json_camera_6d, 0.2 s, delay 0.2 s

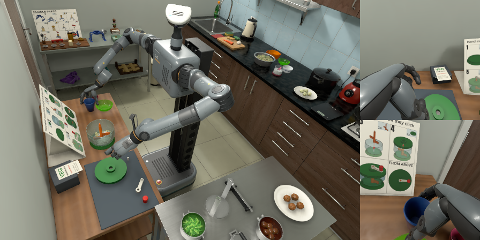R -631 -121 1580, -10 95 29, -99 -8 -10, 89, tips 17 -6 124, 28 99 125, 6 99 125, -13 40 66. L -309 150 1087, -48 42 77, 62 -47 64, 21, tips 17 -20 107, 26 -72 109, 6 -44 75, -13 -40 66. Base. Camera 1892, 12 -74 -66
{"right": {"position": [-0.631, -0.121, 1.580], "rotation": [0.069, 0.301, -0.951, -0.992, -0.078, -0.097], "gripper": 0.089, "thumb": [0.017, -0.006, 0.124], "index": [0.028, 0.099, 0.125], "middle": [0.006, 0.099, 0.125], "ring": [-0.013, 0.040, 0.066]}, "left": {"position": [-0.309, 0.150, 1.087], "rotation": [-0.626, -0.779, 0.036, 0.616, -0.465, 0.636], "gripper": 0.021, "thumb": [0.017, -0.020, 0.107], "index": [0.026, -0.072, 0.109], "middle": [0.006, -0.044, 0.075], "ring": [-0.013, -0.040, 0.066]}, "base": [0.000, 0.000, 0.000]}

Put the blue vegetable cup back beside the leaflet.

{"right": {"position": [-0.631, -0.121, 1.580], "rotation": [0.069, 0.301, -0.951, -0.992, -0.078, -0.096], "gripper": 0.077, "thumb": [0.017, 0.000, 0.124], "index": [0.028, 0.094, 0.125], "middle": [0.006, 0.092, 0.125], "ring": [-0.013, 0.040, 0.066]}, "left": {"position": [-0.309, 0.150, 1.087], "rotation": [-0.626, -0.779, 0.036, 0.616, -0.466, 0.635], "gripper": 0.021, "thumb": [0.017, -0.021, 0.108], "index": [0.026, -0.072, 0.108], "middle": [0.006, -0.044, 0.075], "ring": [-0.013, -0.041, 0.066]}, "base": [0.000, 0.000, 0.000]}
